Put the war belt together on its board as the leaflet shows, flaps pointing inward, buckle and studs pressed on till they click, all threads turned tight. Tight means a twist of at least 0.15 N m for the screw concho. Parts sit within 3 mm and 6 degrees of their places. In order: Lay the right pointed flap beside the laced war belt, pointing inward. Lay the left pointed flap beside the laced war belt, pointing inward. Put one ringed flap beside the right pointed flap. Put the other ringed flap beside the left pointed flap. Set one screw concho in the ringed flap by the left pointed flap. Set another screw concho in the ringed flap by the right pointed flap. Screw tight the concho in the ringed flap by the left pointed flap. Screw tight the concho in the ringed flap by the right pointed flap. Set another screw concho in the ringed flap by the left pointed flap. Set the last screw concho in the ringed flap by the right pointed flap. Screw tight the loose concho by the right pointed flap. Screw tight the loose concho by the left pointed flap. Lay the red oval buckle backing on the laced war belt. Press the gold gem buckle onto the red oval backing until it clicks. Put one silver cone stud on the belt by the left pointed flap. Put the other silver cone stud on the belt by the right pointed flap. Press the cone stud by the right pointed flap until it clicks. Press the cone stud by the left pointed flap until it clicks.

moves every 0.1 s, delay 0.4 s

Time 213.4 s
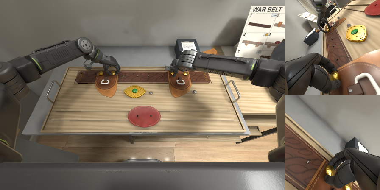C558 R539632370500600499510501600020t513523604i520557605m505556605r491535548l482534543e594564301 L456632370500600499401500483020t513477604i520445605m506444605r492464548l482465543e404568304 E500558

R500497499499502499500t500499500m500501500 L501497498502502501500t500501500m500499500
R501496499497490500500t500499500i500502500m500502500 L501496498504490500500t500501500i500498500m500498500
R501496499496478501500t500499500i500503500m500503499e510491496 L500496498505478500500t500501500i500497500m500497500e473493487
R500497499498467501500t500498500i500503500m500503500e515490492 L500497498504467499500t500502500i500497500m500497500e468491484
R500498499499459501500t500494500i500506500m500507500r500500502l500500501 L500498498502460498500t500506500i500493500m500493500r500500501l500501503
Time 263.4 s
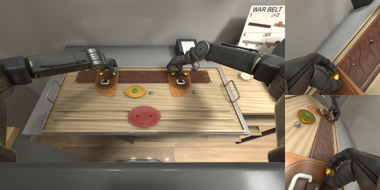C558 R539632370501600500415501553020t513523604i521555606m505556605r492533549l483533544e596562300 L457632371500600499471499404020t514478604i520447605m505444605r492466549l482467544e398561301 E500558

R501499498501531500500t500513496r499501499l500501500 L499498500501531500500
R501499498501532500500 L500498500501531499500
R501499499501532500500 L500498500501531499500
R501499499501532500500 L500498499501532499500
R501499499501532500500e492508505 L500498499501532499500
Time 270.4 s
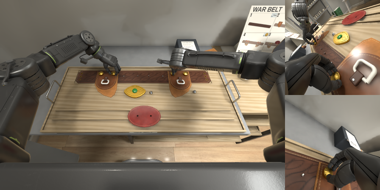C558 R539630370500600500542500591012t510528603i520552604m505554605r491536547l482535543e588561306 L457632370501600499401501516019t516478604i520446606m504446605r491464547l482465543e414569309 E500558

R500503498497490500500t503496500i500507500m500505499r500499503l501498504 L501497500503491500500t500501500i500499500m500499500
R499504498496483500500t503488501i501513500m500511500r500500505e504496498 L501495499505484500500t500501500i500499500
R499504498497476500500t503486502i500513501m500512501r500499504l501498505e509495495 L500495499505477500500t500501500i500498500m500498500
R500504498498471501500t502484502i500512501m500508501e511495494 L500497499503472499500t500501500i500497500m500497500
R500503497499468501500t502482502i499504500m500502500r500500502l500500503 L500499499501470498500t499505500i500493500m500494500r500501501l500500501
R500504497499467501500t502482501i499500500r500500502 L500499499500469498500t498506500i499491500m500492501l500500502
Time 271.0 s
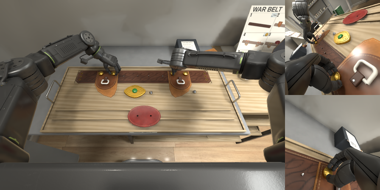C558 R539630370500600499537501593015t511527603i520553604m505555604r491535549l482534545e589560305 L457631371500600501401500510023t516480605i521445606m504445605r491464547l482465543e410569307 E500558

R500499499500468502500t500497500i500498500 L500498498500468498500t497505500r500502505l500501503
R500499499501468502500t499507500i500498500m500498500r500499502 L500499498500469498500t497495500i499506500m501503500r500502508l501502506
R501500499503471502500t499508500i500495500m500496500 L500500498498471498500i500506500
R500502498504474501500t500506500i500499500m500496500 L501501499496474498500i500506500e498488501
R501502498503482501500t500505500i500501500m500496500 L501501499496482499500t500495500i500507500m500505500
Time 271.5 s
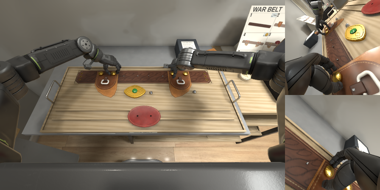C558 R539632370501600496497504600044t514508604i520565605m505564605r491534554l482533550e594558302 L457631371500600504404501471035t515485605i520437606m504438605r491465548l481465544e399566301 E500558

Rt500504500i500502500m500496500 L501501499t501500500m500505500
Rt500504500m500496500 Lt501500500i500507499m500505500
Rt500505500m500498500 L500501499499499500500i500502499m500505500
R500502499m500501500 Lt501494499i500504499m500501500
R500502499500502500500t499506500 L500500499500501500500t502486497i499507498m500504498r500499498l500500499
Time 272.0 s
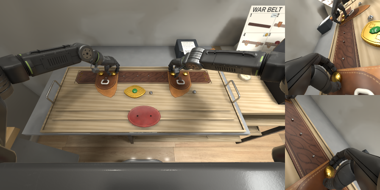C558 R539632370500600499462501592032t513517605i519564605m505560605r491534555l482533550e597557300 L457631371500600500421501439023t512480605i520445606m505443605r491467555l482467550e397562301 E500558

R500502499500510500500t499506500 L500500499500509500500t503479494i498511497m500507496r500500497l500500498
R500502499500519500500t499507499 L500500499500518500500t503479494i498512496m499509496l501500498
R500502500501525500500t500508499e494508504 L500501499500525500500i498513496r500500498l501499498
R499502500501528500500 L500502499500529500500t502487497i499510497m500505498r500500498l501499498
R499502500501530500500 L500503498500530499500t501494499i499505499m500503499r500500498
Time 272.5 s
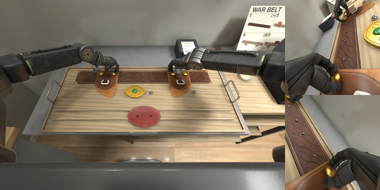C558 R539632370500600499462501593030t513519605i519565605m505560605r491534555l482533550e597557300 L457631371500600500421500439020t511478604i520447606m505446605r491466554l482467549e398562301 E500558

R499502500501530500500t502503500 L501503498500530499500t500493498r500500498l500500498
R499502500501530499500t503507498i500496499m500497499r500500499l500500499 L501504498500530500500t499492497i499506498m500504498r500499498e524508512
R499502499500530499500t504514496i500493499m500493498r500500498l500500498 L501504497500531500500t498490497i500507498
R499502499500531500500t505520493i499490498m500491497r500500497l501500498 L500504497500531500500t498488496i500508497m501505498l500499499
R499501500501529500500t506518494l501500498e481506511 L500504497500529500500
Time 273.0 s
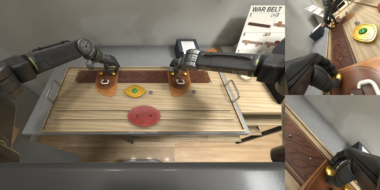C558 R539632370500600499495501600026t510524605i520565605m505560605r491534555l482533550e594560302 L456630372500600500405500469013t515474604i519450605m505448605r491466551l482466546e402567303 E500558

R498501500501521500500t507518494m500492498r500500498l501501498 L500504497500521500500t498486496i499509497m500505498r500499499l500499499
Ri500494499m500495498r500500498 Lt497485495m500506497r500499498l500500499
Rm500496499r500500498l500500498 Lt497484494
R498501501t509518494m500495498r500500498l500500498
L499504497499502500500
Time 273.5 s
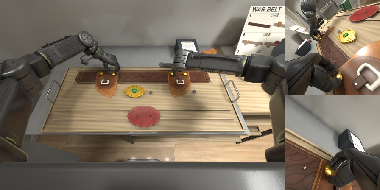C558 R539632370500600499535501594016t507528603i519559604m505554604r491533553l482533548e588562305 L456630372501600500400501509013t518475604i520450605m505449604r492465549l482465544e412569308 E500558

Ri499494499r500501498l500500498
hold
hold
Rt510518494r500501498l500501499
Rt505509498i499497500m500498500r500500499 Lt496486495i499507497m500504498
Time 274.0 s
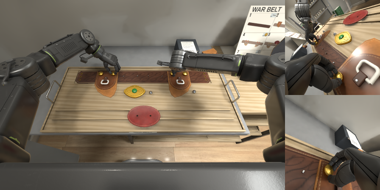C558 R539632370500600499541501591015t506528603i520558604m505553604r492534550l482534545e588563306 L457630372501600500401501515013t518475604i520450605m504450604r492465548l481465544e414569309 E500558

R498501501500501500500t500501500i501500500m500500501r500500501l500500501 Lt495495499i500499499m501497500r500500501l501501502
Rt500499500i500501500m500501500l500499501 Lt494506501i500490500m501490501r500501505l500501503
R498501500t501498500i500502500m500502500r500500501 L499503497t494510501i500488500m501488501r500501504l501501506
Rt501498500i500503500m500503499 Lt495512501i501487501m501490501
Rt502497500i500504500m500503500 Lt495513501i500494500r500500502
Rt504490501i500508501m500507501r500500502l501500501 Lt495513501
Rt508488501i500511501m500507501 Lt499504500r500500502
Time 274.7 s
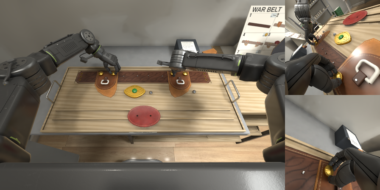C558 R539632370500600499541501591017t505527603i520559604m505554604r492534549l482534544e587563306 L457631371501600499401501516018t516475603i520445605m505444605r492465550l482466546e414569309 E500558

Rt510488501i500512501m500505501l501500504 Lt501498500i500501500r500500502
Rt509490501i500505501r500500502
Rt507493500i500497500m501503501
R500500499t501500501m500502501r500499504l500500503 Lr500501501
R500499499t498504500 L500498499
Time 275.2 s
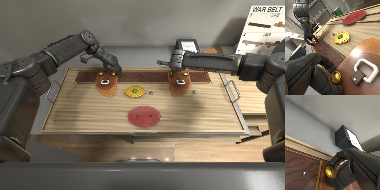C558 R539632370500600499541501591034t509518604i520568605m505561604r492534551l482533545e588562306 L457631371501600499401501516039t511488604i520436605m506437605r492466554l482467550e415569309 E500558

R500497499t496505500i500495500m500501501 L500496499
R501494499t498508499i500497500m500497500l500500499 L500492499
R501489499t500514497i500493499m500493498r500500498l500500498 L500488498
R500484499t499500500i500499500m500501500r500501500l500499500 L500484498
R499479499t499496501r500500501l500500501e500487502 L500479498
